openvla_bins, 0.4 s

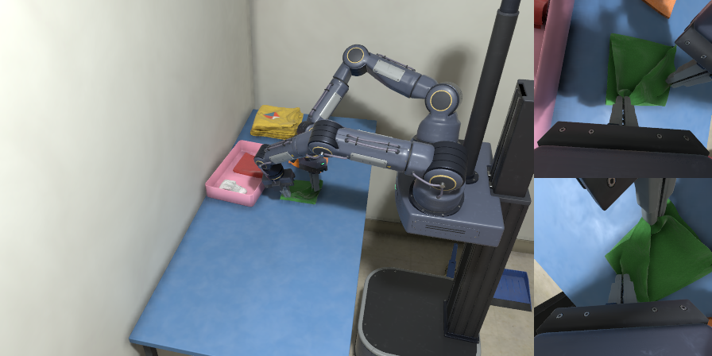R 185 36 1807, 15 93 35, -59 -20 79, 2. L 76 59 1793, 35 60 72, 92 -10 -37, 2. Base. Camera 1159, -3 -80 -60

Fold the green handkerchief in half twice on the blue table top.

125 116 125 130 127 130 1 128 128 128 128 128 128 0 128 128 128
